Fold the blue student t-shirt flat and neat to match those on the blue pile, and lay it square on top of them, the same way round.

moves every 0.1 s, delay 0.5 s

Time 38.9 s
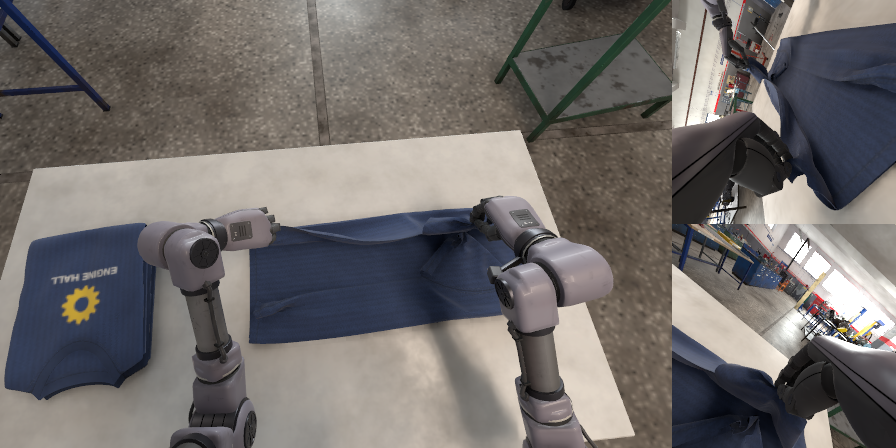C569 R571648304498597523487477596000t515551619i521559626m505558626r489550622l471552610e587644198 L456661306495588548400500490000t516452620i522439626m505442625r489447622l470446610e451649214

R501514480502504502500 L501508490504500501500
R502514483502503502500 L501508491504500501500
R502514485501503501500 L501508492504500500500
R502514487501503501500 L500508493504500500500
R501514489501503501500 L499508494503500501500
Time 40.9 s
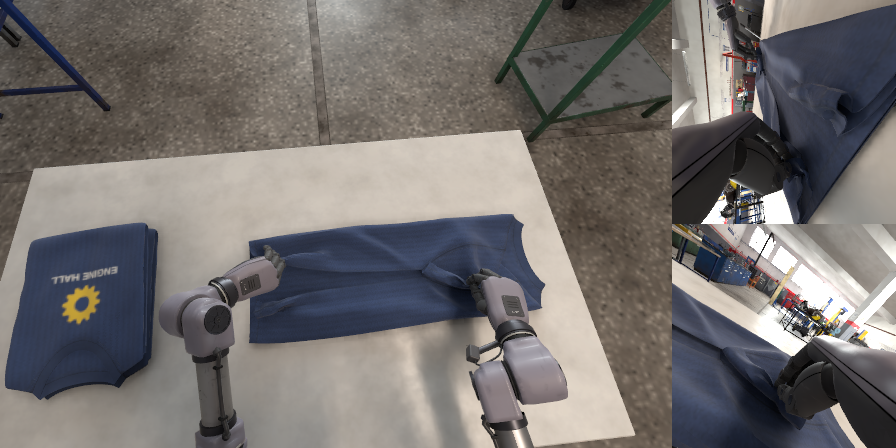C569 R574672279497594533508467594000t515551619i521559626m505558626r489550622l471552610e577632159 L457675294494574567400500490000t516452620i522439626m505442625r489447622l470446610e454648185

hold
hold
hold
R500492503499499500500 L500496502499500500500
R500483506499498499500 L500492504498500500500
R500478509499497499500 L500489506497500500500
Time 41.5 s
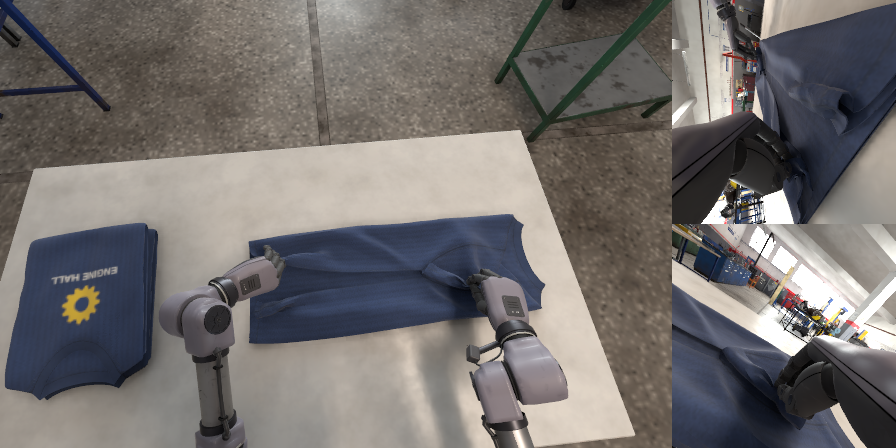C569 R575672279497594533508467594000t515551619i521559626m505558626r489550622l471552610e577632159 L457675294494574567400500490000t516452620i522439626m505442625r489447622l470446610e454648185

R499477510498497499500 L500488506496500500500
R498475512498497499500 L500488507496500500500
R498474515498496499500 L499488509497500500500
R498473518497495499500 L499488510496500499500
R499474520497495498500 L499489511495500499500
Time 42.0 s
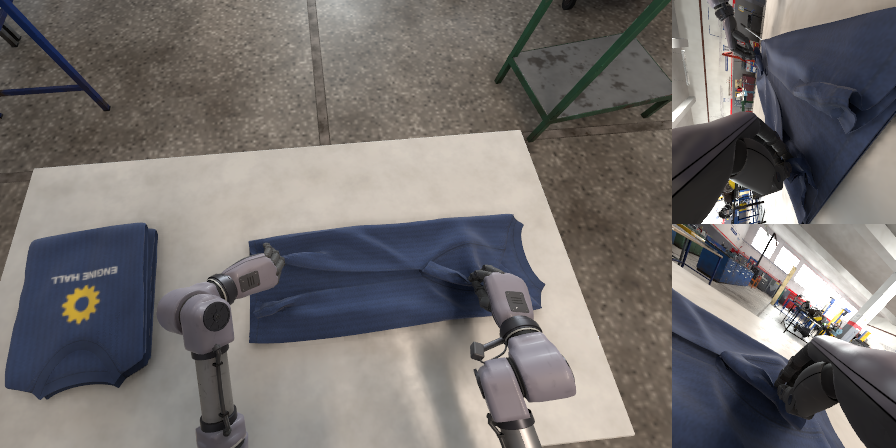C569 R574665282497595531504469595000t515551619i521559626m505558626r489550622l471552610e582632162 L457672295494577564400500490000t516452620i522439626m505442625r489447622l470446610e455648188

R498476522497495498500 L499490513495500500500
R497477525497495499500 L498491514495500500500
R498477529497494499500 L498492516494500499500
R498477533497493498500 L498493518493500499500
R497480535497494498500 L499494520493500499500
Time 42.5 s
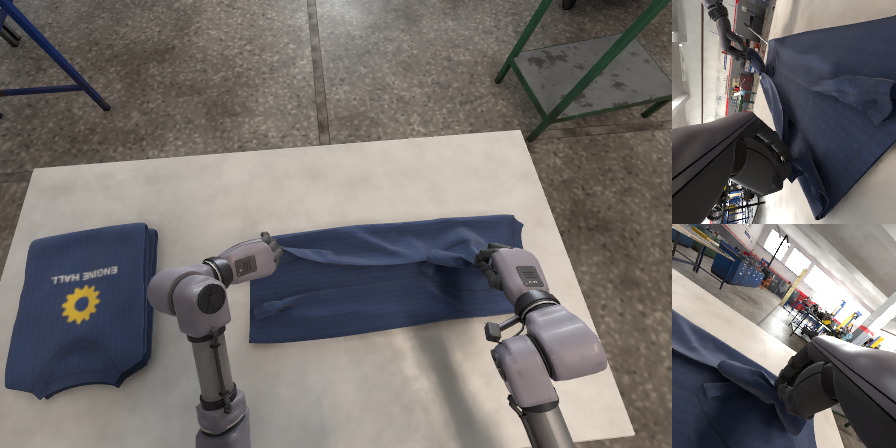C569 R574652289497596527497473596000t515551619i521559626m505558626r489550622l471552610e592635177 L457666299494581558400500490000t516452620i522439626m505442625r489447622l470446610e454649199

R496483537497494498500 L498495520493500499500
R496489536497493498500 L497497519493500500500
R497493536497493498500 L498499518493500500500
R497497534497494499500 L499500517493500499500
R496500533497495499500 L498501516494500499500
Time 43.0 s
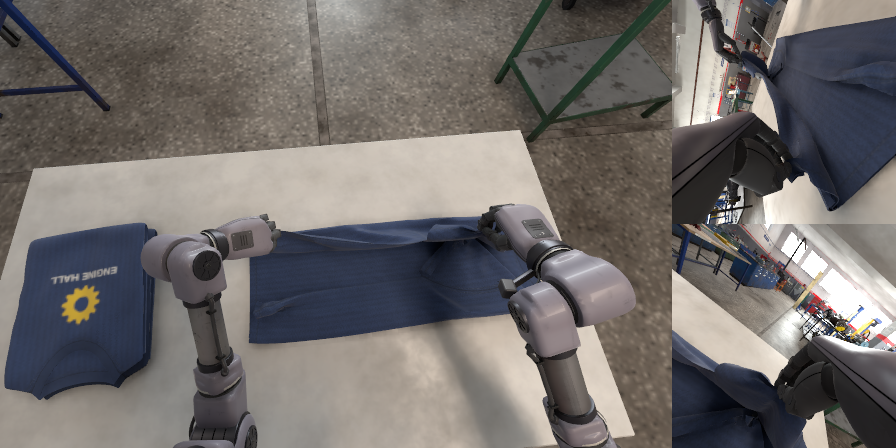C569 R572640306498598521485479597000t515551619i521559626m505558626r489550622l471552610e594641205 L456662308495587548400500491000t516452620i522439626m505442625r489447622l470446610e451649214

R497503530497496499500 L498503515494500499500
R497505529497496499500 L499504514494500499500
R498506526497497499500 L500504512495500500500
R498507524498497499500 L499505511495499500500
R498508521498497499500 L499505509496499499500
